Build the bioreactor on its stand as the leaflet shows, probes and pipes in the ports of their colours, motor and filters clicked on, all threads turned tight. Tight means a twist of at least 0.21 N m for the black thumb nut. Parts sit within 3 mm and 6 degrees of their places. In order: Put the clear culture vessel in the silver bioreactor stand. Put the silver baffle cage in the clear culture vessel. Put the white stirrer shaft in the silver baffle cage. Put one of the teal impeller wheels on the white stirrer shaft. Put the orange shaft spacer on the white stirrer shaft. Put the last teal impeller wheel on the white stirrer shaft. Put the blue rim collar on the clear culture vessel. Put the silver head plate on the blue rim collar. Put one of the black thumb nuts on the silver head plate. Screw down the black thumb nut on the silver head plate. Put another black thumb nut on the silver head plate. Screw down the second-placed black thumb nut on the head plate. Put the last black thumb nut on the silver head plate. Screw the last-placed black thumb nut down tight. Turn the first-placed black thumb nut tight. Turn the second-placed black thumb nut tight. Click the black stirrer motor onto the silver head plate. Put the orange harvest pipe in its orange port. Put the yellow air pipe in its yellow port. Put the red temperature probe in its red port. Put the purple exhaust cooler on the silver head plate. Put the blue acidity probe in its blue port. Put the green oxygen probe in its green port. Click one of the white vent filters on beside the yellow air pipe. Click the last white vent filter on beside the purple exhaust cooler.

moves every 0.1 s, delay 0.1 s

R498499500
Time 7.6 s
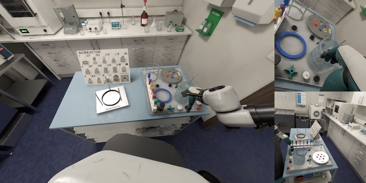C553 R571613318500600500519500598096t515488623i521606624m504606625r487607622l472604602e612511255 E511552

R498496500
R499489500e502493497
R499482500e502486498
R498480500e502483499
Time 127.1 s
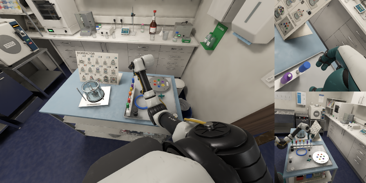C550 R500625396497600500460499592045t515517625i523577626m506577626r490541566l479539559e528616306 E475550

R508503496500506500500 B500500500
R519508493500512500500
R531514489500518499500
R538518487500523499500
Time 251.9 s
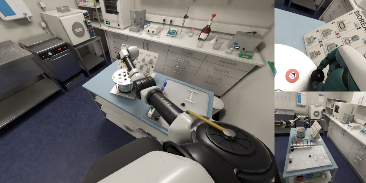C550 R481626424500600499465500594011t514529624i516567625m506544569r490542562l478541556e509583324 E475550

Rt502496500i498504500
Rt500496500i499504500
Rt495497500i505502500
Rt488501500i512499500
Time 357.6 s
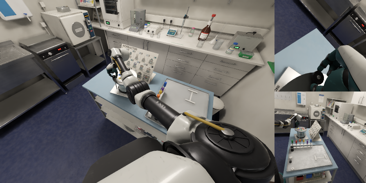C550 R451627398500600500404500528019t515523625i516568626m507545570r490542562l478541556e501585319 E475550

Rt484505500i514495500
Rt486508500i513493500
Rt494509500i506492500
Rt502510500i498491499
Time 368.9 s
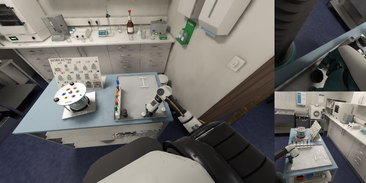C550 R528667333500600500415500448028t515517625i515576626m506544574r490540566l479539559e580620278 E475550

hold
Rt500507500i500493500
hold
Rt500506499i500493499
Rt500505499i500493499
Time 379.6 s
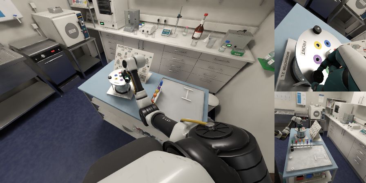C550 R480626385500600500421500561013t514527624i515565625m506545563r490543556l478542551e517614304 E475550

Rt497496500i503504500m500500503r500499503
Rt491499500i509501500l501499502
Rt486504500i514496500m500500502r500500502
Rt485508500i513492500m500500502l501500502
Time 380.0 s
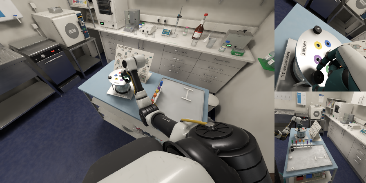C550 R480626385500600500421500561018t508523624i522568625m506545566r490542559l478541554e517614304 E475550

Rt492509500i507492500r500500501
Rt501509500i500491499m500500502r500500501l500500501
Rt507510500i495490498
Rt508509499i494490497
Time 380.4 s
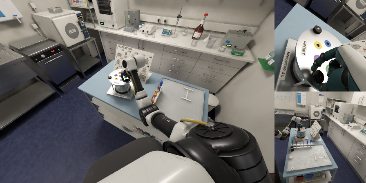C550 R480626385500600500421500561003t499533624i531558625m506545568r490542561l479541555e517614304 E475550

Rt508505500i495493498r500500501l500500501
Rt509505500i495494498
Rt510504499i494495497
Rt510505498i493495497
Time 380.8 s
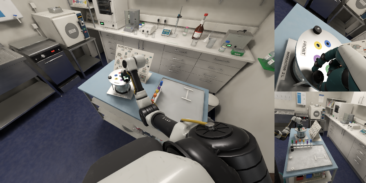C550 R480626385500600500421500561004t501533624i528559626m506545569r490542561l478541556e517614304 E475550

Rt511505498i493494497m500500501
Rt511507498i493493497
Rt511508498i494492497
Rt510509497i496492497
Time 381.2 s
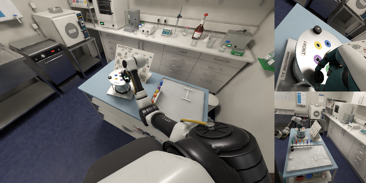C550 R480626385500600500421500561012t508527624i520564625m506545570r490542562l478541556e517614304 E475550

hold
Rt502499500i498502500
Rt501496500i499505500
Rt500496500i501504500
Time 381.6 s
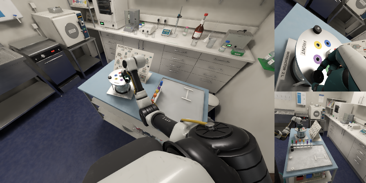C550 R480626385500600500421500561015t513525624i515566625m506545570r490542562l478541556e517614304 E475550

Rt494498500i506502500
Rt488503500i512497500
Rt485507500i514493500
Rt489509500i510492500
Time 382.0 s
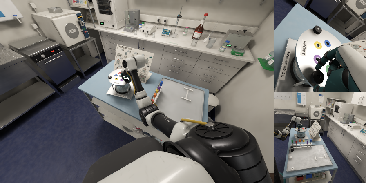C550 R480626385500600500421500561017t505524624i525567625m506545570r490542562l478541556e517614304 E475550

Rt497509499i503492499
Rt505510499i497491498
Rt509510499i494490497
Rt509505500i495493498
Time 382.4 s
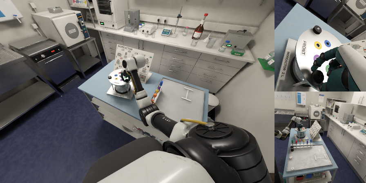C550 R480626385500600500421500561003t499534624i530558625m506545570r490542562l478541556e517614304 E475550

Ri494494498
Rt509505500
Rt510505499i494494498
Rt511505498i494494497
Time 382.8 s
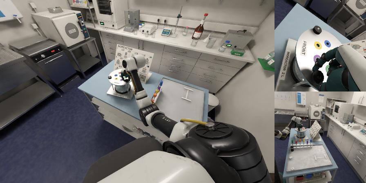C550 R480626385500600500421500561006t501532624i527560625m506545570r490542562l478541556e517614304 E475550

Rt512506498i493494497
Rt512507498i493493497
Rt511509498i494492498
Rt510510498
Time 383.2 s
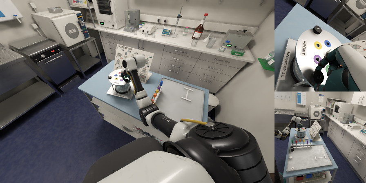C550 R480626385500600500421500561013t509527624i519564625m506545570r490542562l478541556e517614304 E475550

Rt505500500i498501500
Rt502497499i499503499
Rt501496499i500504499
Rt497498500i504503500
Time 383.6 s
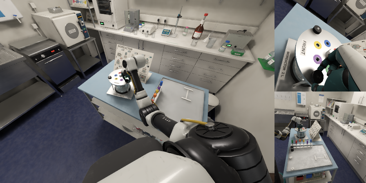C550 R480626385500600500421500561017t513524624i515567625m506545570r490542562l478541556e517614304 E475550

Rt490501500i510499500
Rt485506500i514495500
Rt486508500i512492500
Rt494509500i506492500
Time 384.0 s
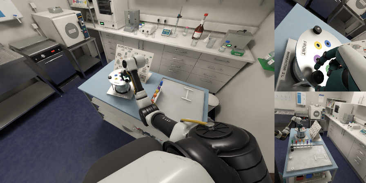C550 R480626385500600500421500561015t501526624i528566625m506545570r490542562l478541556e517614304 E475550

Rt503510500i499491499
Rt508511499i494490497
Rt510507500i494492498
hold
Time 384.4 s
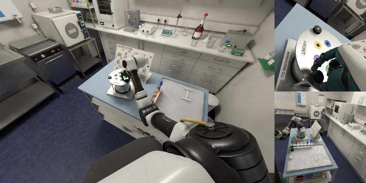C550 R480626385500600500421500561003t499533624i530559625m506545570r490542562l478541556e517614304 E475550

Rt509505500i495493498
Rt510505499i494493497
Rt511505499i493494497
Rt512506498i493493497
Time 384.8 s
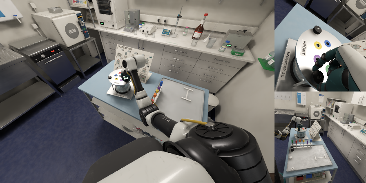C550 R480626385500600500421500561007t502531624i527561626m506545570r490542562l478541556e517614304 E475550

Rt512507498i493493497
Rt512508497i494492497
Rt510510497i495491497
Rt505500500i496500500
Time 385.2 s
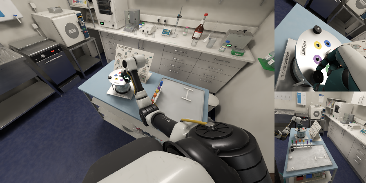C550 R480626385500600500421500561013t510527624i517565626m506545570r490542562l478541556e517614304 E475550

Rt503498500i499502500
Rt502496500i500504500
Rt499497499i502503499
Rt493500500i508500500
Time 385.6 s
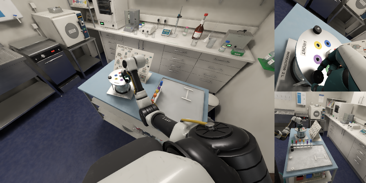C550 R480626385500600500421500561018t514523624i515568626m506545570r490542562l478541556e517614304 E475550

R500499499t486504500i513496500
Rt485508500i514492500
Rt491508500i509492500
Rt499509500i501492499
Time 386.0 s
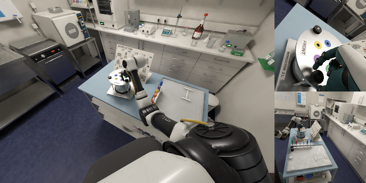C550 R480626385500600500421500561011t498528624i530564626m506545570r490542562l478541556e517614304 E475550

Rt506510500i495491498
Rt508510499i493490497
Rt509505500i495492498
Ri495493497
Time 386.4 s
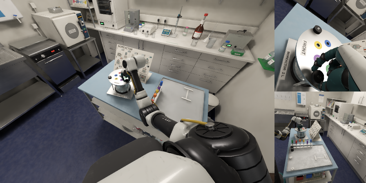C550 R480626385500600500421500561003t499534624i529560626m506545570r490542562l478541556e517614304 E475550

Rt509505499i494493497
Rt510505499i493493497
Rt511505498i493493497
Rt511506498i493492497
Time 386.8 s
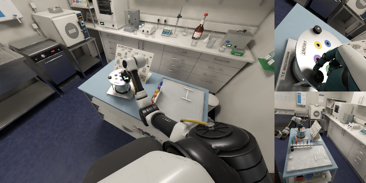C550 R480626385500600500421500561008t504530624i525563626m506545570r490542562l478541556e517614304 E475550

Rt511508498i494492497
Rt509509497i495491497
Rt508510497
Rt503498499i498501499
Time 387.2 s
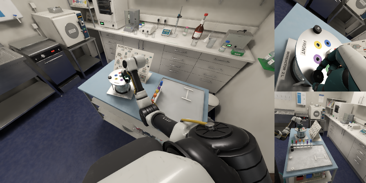C550 R480626385500600500421500561013t512527624i516565626m506545570r490542562l478541556e517614304 E475550

Rt501495500i499504500
Ri500504500
Rt495498500i505502500
Rt488502500i511498500
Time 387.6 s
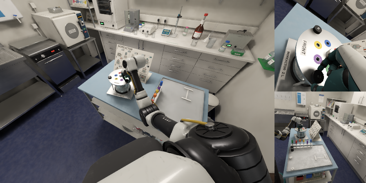C550 R480626385500600500421500561019t514523624i516569625m506545570r490542562l478541556e517614304 E475550

Rt484506500i514494500
Rt487508500i512492500
Rt496509499i505492499
Rt504510499i497491498
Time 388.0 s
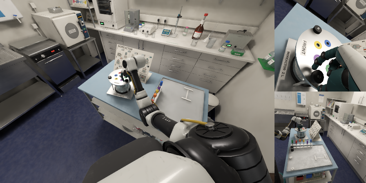C550 R480626385500600500421500561010t497529624i532562625m506545570r490542562l478541556e517614304 E475550

Rt508510499i493490497
Rt508505500i494492498
Rt508504500i495493498
Rt509504500i495494498
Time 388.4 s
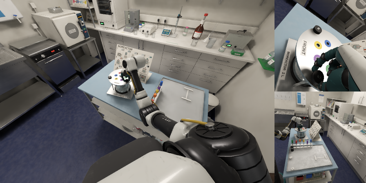C550 R480626385500600500421500561003t500534624i529559625m506545570r490542562l478541556e517614304 E475550

Rt510504499i495494497
Rt511505498i494494497
Rt511506498i493493497
Rt511507498i493493497
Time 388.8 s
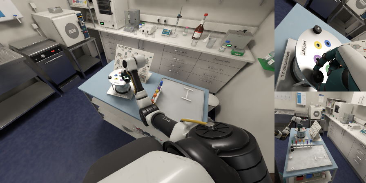C550 R480626385500600500421500561009t505530624i524562625m506545570r490542562l478541556e517614304 E475550

Rt510508498i494492497
Rt509509497i496491497
Rt504499500i497500500
Rt503497500i499503500
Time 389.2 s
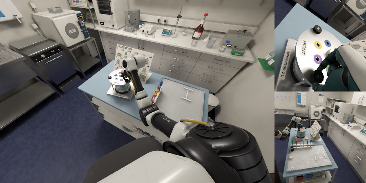C550 R480626385500600500421500561013t513527624i516565625m506545570r490542562l478541556e517614304 E475550

Rt501496500i499504500
Rt498497500i503503500
Rt491500500i509500500
Rt486505500i514496500
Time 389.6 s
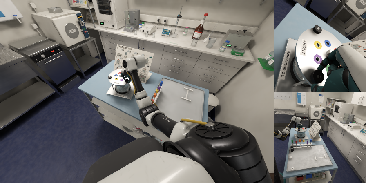C550 R480626385500600500421500561019t512523624i517569625m506545570r490542562l478541556e517614304 E475550

Rt485508500i513492500
Rt492508500i507492500
Rt501509500i500491499
Rt507510499i495490498
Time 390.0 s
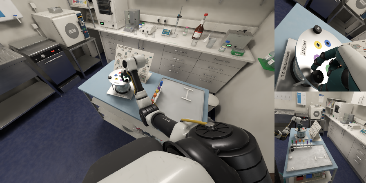C550 R480626385500600500421500561007t497531624i532561626m506545570r490542562l478541556e517614304 E475550

Rt508510499i494490497
Rt508505500i495493498
Rt508505499i494494497
Rt509504499i494494497
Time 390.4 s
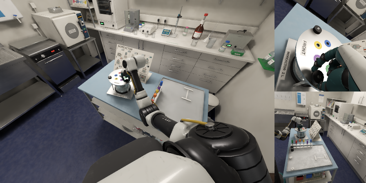C550 R480626385500600500421500561003t500534624i529559626m506545570r490542562l478541556e517614304 E475550

Rt510505499i493494497
Rt511505498i493494497
Rt512507498i494493497
Rt511508497i494492497
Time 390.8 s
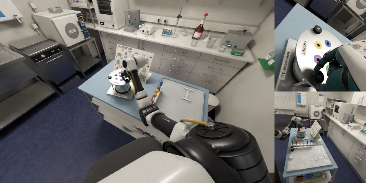C550 R480626385500600500421500561010t506529624i522563626m506545570r490542562l478541556e517614304 E475550

Rt510509497i495491497
hold
Rt503499500i498502500
Rt501496500i500504500
